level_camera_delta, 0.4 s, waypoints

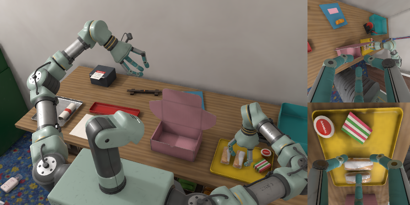R 326 971 795, 0 100 0, -81 0 -58, 62, tips 0 -39 146, 34 20 147, -34 20 147. L -83 651 1006, 69 72 -7, 72 -69 6, 30, tips 0 23 147, 20 -12 147, -20 -11 146. Base. Camera 1017, -3 64 77, 100 5 0

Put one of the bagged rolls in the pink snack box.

R500522500500500500501t500500500i499500500m501500500 L500500500500500500499t500501500i500500499m500500500 B500500500
